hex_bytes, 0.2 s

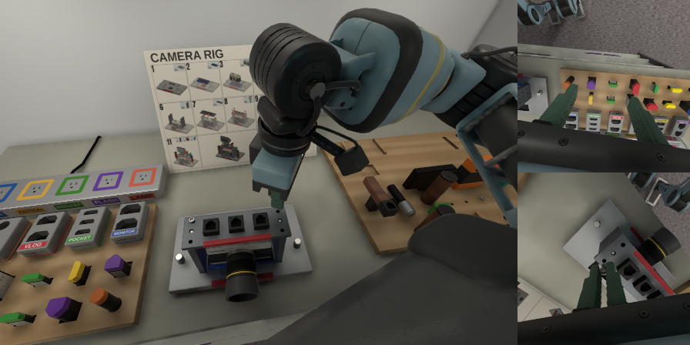R 35 296 222, 1 100 1, -38 1 -92, 8. L -350 198 12, 0 100 0, -100 0 -3, 70. Base. Head -27 47. Camera 468, 0 73 69, 100 0 0

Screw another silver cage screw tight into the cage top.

80280D84281C82B7F6FFB8008008008008008005DB800800800800800
